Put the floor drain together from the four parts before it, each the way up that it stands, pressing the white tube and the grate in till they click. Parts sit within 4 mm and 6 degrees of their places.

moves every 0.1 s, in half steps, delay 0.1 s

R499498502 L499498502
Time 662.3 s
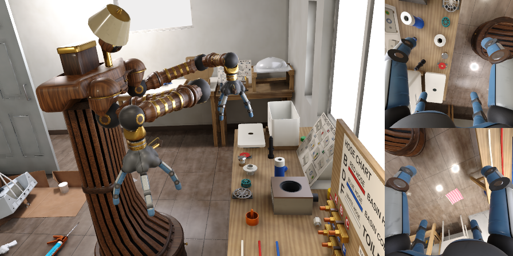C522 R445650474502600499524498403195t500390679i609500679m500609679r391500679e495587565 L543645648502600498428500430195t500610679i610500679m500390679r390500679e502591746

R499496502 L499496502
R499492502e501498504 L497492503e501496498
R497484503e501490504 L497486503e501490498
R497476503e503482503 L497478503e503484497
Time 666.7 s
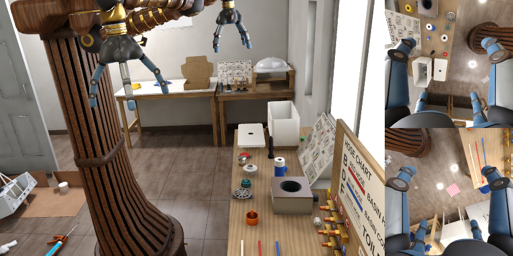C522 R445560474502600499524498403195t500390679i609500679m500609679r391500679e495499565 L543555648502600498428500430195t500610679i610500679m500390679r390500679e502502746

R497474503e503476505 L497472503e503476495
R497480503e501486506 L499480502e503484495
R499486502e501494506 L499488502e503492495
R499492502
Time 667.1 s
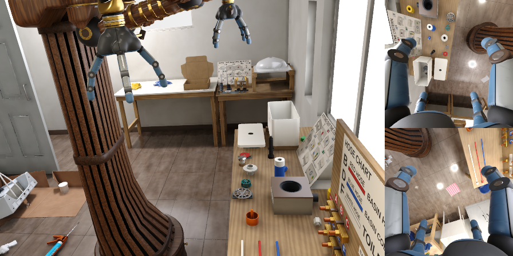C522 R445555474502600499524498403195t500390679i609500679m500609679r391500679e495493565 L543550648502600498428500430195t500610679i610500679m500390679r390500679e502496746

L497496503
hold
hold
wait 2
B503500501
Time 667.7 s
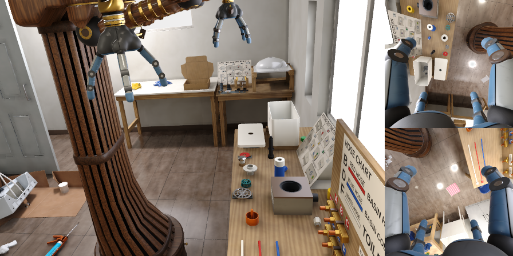C522 R445555474502600499524498403195t500390679i609500679m500609679r391500679e495492565 L543550648502600498428500430195t500610679i610500679m500390679r390500679e502496746

B509499504
B515497507
B521497509
B527496511
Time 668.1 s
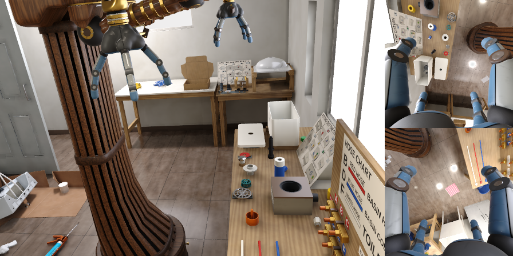C522 R450555474503600499525498403195t500390679i609500679m500609679r391500679e499492565 L545549649503600498429500429195t500610679i610500679m500390679r390500679e505496746

B531496513
B534495514
B537495515
B539495516
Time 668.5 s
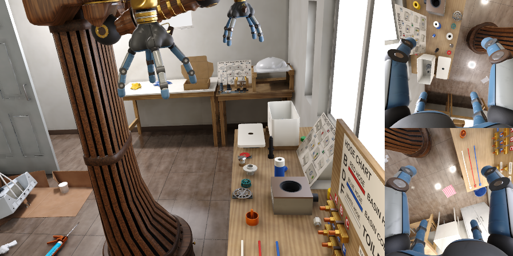C522 R471555474502600499529498404195t500390679i609500679m500609679r391500679e515492567 L560550652502600498432500427195t500610679i610500679m500390679r390500679e514496748

B539495517
B538495517
B537495516
B535495514
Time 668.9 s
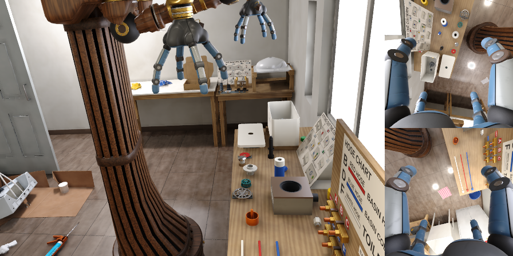C522 R496555476502600499534498406195t500390679i609500679m500609679r391500679e536492571 L576550658502600498436500423195t500610679i610500679m500390679r390500679e525496752

B531496513
B526496511
B521497509
B516498507
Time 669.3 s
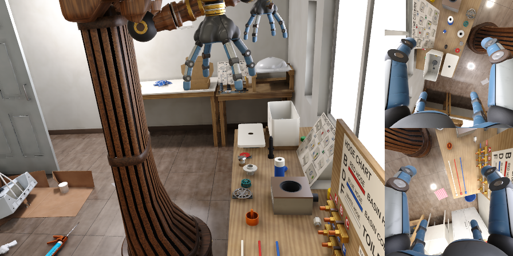C522 R517555478502600499538498407195t500390679i609500679m500609679r391500679e553492574 L589550663502600498439500421195t500610679i610500679m500390679r390500679e535495755

B510499504
hold
hold
R495500503
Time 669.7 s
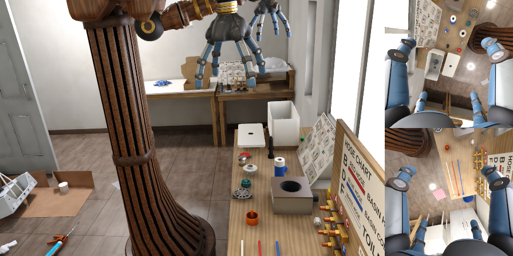C522 R524555479502600499539498408195t500390679i609500679m500609679r391500679e559492576 L594550666502600498440500420195t500610679i610500679m500390679r390500679e538495756

R500510506498496499500t500506500i494500500m500494500r506500500
R507526511493492498500t500512500i489500500m500489500r511500500
R513552519486486495500t500511500i489500500m500489500r511500500
R517574527482480492500t500508500i489500500m500489500r511500500
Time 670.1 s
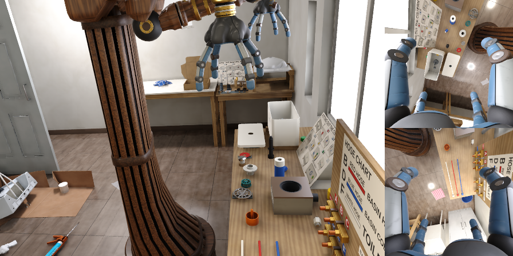C522 R524558480503600497542496409186t500397679i603500679m500603679r397500679e559494578 L593549665503600498440500420195t500610679i610500679m500390679r390500679e538496756

R517588533479476491500t500505500i489500500m500489500r511500500
R515594533477472490500t500505500i489500500m500489500r511500500
R515596533475472490500t500506500i489500500m500489500r511500500
R514598531477472490500t500507500i489500500m500489500r511500500e499586575
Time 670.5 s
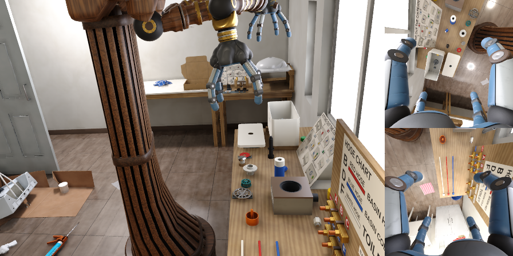C522 R529577485512598484557480420162t500407679i588500679m500588679r412500679e561504592 L594550666502600498440500420195t500610679i610500679m500390679r390500679e538496756

R516598531477472491500t500508500i489500500m500489500r511500500
R516600531477472491500t500508500i489500500m500489500r511500500
R517602533479470491500t500509500i489500500m500489500r511500500
R515600533482470492500t500509500i488500500m500488500r512500500
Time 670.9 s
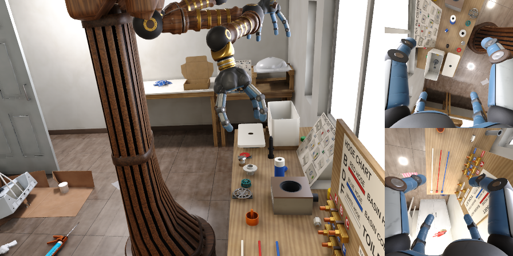C522 R534599492523593471570463439138t500417679i575500679m500575679r425500679e559523606 L593550666502600498440500420195t500610679i610500679m500390679r390500679e538495756

R515600533482470494500t500509500i488500500m500488500r512500500e466606560
R513602534485468498500t500509500i488500500m500488500r512500500e460610560
R513602536489468499500t500511500i487500500m500487500r513500500e457600548
R515600535492468500500t500512500i487500500m500487500r513500500e453586543
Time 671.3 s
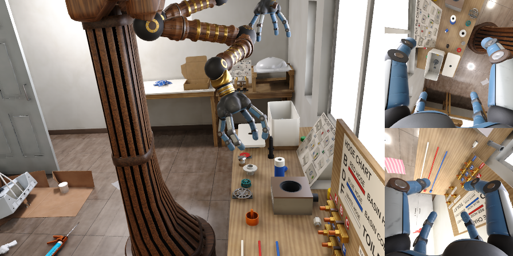C522 R538622499533588465581454462112t500429679i561500679m500561679r439500679e552547618 L593550666503600498440500420195t500610679i610500679m500390679r390500679e538496756

R513602536493468504500t500512500i487500500m500487500r513500500e452578539
R513602536496468507500t500513500i487500500m500487500r513500500e451574533
R511600536499466511500t500513499i487500499m500487499r513500499
R511598536502466514500t500513499i487500499m500487499r513500499
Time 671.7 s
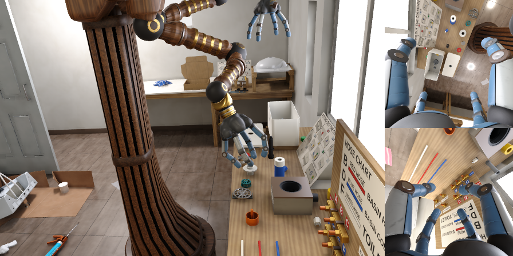C522 R542644507539587469588456485080t500445679i545500679m500545679r455500679e542565626 L593550666503600498440500420195t500610679i610500679m500390679r390500679e538496756

R509594537503468518500t500513500i487500500m500487500r513500500
R507588535505470519500t500512500i489500500m500489500r511500500e465546509
R505582534507470521500t500512500i495500500m500495500r505500500
R507578533508470523500t500512500i496500500m500496500r504500500
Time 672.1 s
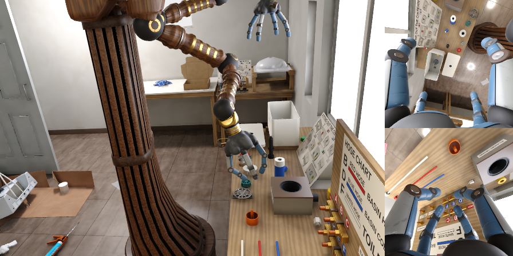C522 R544666515533592480594467508048t500462679i529500679m500529679r471500679e533577629 L593550666503600498440500420195t500610679i610500679m500390679r390500679e538496756

R507576533508472525500t500503498i493500497m500493497r507500497
R506578531506474525500t500511493i479500489m500479489r521500489e480530493
R507578533506472523500t500502500i499500500m500499500r501500500e477534491
R506580531508472523500t500509498i491500496m500491496r509500496e480532485
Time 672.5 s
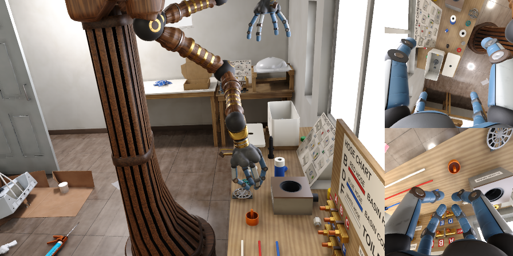C522 R546684523519598491595484527026t500473676i519500675m500519675r481500675e528584628 L593550666503600498440500420195t500610679i610500679m500390679r390500679e538496756

R506576530507476521500t500516493i481500488m500481488r519500488e483530482
R505572528507478519500t500496503i509500504m500509504r491500504e485528481
R503566520503484514500t500491505e487524481
R501558510501492506500t500491505e489520480
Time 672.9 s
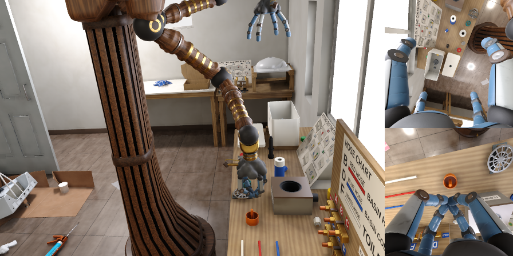C522 R547701530503600499589497545009t500483674i511499672m500512672r489499672e524591624 L593550666503600498440500420195t500610679i610500679m500390679r390500679e538496756

R499538504e494514483
R496520499500500500500e498508490
R498506500e499504494
Re500502498
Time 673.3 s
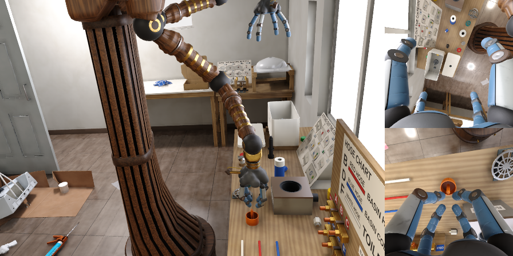C522 R547711531500600500588500548032t500474679i525500679m500525679r475500679e522594621 L593550666503600498440500420195t500610679i610500679m500390679r390500679e538496756

hold
hold
hold
hold
R489508499
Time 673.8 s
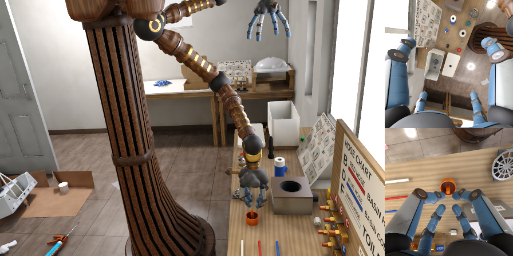C522 R547711531500600500588500548032t500474679i526500679m500526679r475500679e522595621 L593550666503600498440500420195t500610679i610500679m500390679r390500679e538496756

R481520499
R484532500
R492540500
R496534499
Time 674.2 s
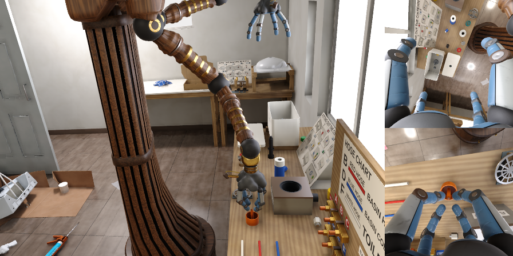C522 R545716531500600500588500548032t500474679i526500679m500526679r474500679e520596620 L593550666503600498440500420195t500610679i610500679m500390679r390500679e538496756

R498522500
R498508500
hold
hold
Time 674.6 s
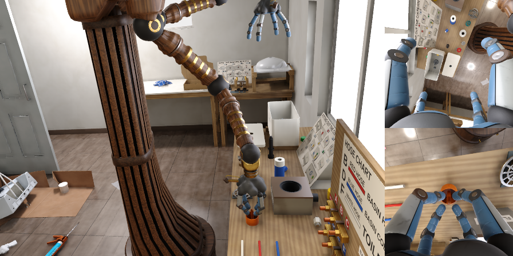C522 R544721531500600500588500548032t500474679i526500679m500526679r474500679e519598618 L593550666503600498440500420195t500610679i610500679m500390679r390500679e538496756

hold
R498500500
hold
Rt500505500i495500500m500495500r505500500
hold
Rt500505500i494500500m500494500r506500500
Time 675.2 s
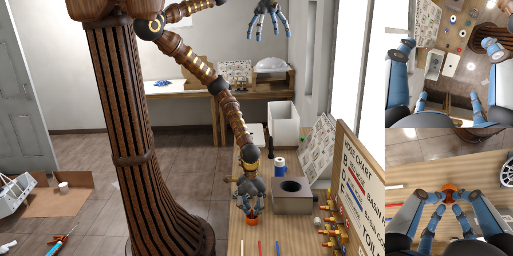C522 R544721531500600500588500548027t500477679i524500679m500524679r476500679e519598618 L593550666503600498440500420195t500610679i610500679m500390679r390500679e538496756

Rt500505500i494500500m500494500r506500500
Rt500505500i494500500m500494500r506500500
Rt500505500i494500500m500494500r506500500
Rt500505500i494500499m500494499r506500499
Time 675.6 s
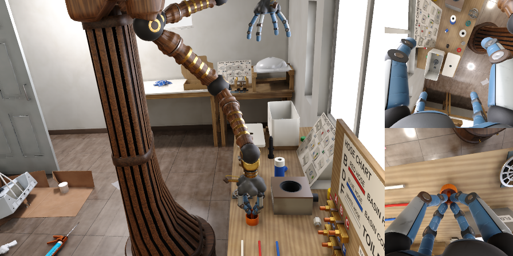C522 R544721531500600500588500548014t500483679i517500679m500517679r483500679e519598618 L593550666503600498440500420195t500610679i610500679m500390679r390500679e538496756

Rt500505500i494500499m500494499r506500499
Rt500501500i498500499m500498499r503500499
Rt500503497i493500496m500493496r507500496
Rt500507495i489500493m500489493r511500493
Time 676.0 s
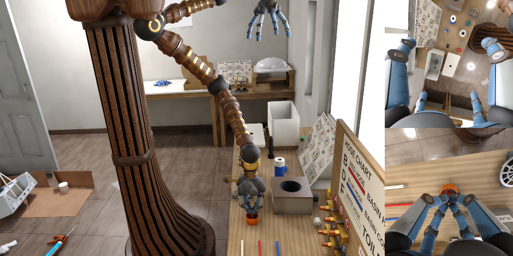C522 R544721531500600500588500548009t500485680i514500680m500514680r486500680e519598618 L593550666503600498440500420195t500610679i610500679m500390679r390500679e538496756

Rt500508495i487500492m500487493r513500492
R498492499m500488493
R498480499i488500493
R500458502e506488515
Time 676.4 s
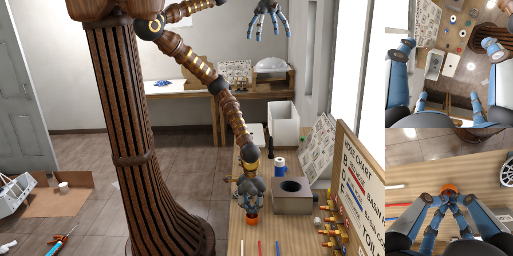C522 R544720531500600500588500548007t500486678i513500679m500513679r487500679e520598618 L593550666502600498440500420195t500610679i610500679m500390679r390500679e538496756

R505434505e510478524 L496498501
R515418511e520466530
R529412515e524458531
R545414523e526454530
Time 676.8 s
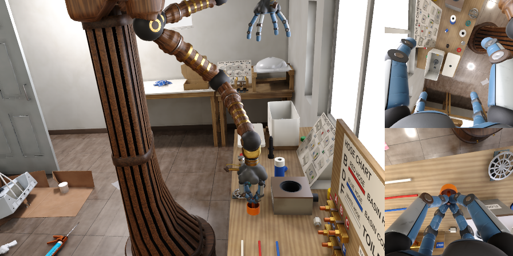C522 R547705533501600500588499548007t500486678i513500679m500513679r487500679e522593624 L593550666502600498440500420195t500610679i610500679m500390679r390500679e538496756

R559422530e528452528
R567432534e527454526
R574438539e524454523
R578450540e523458517
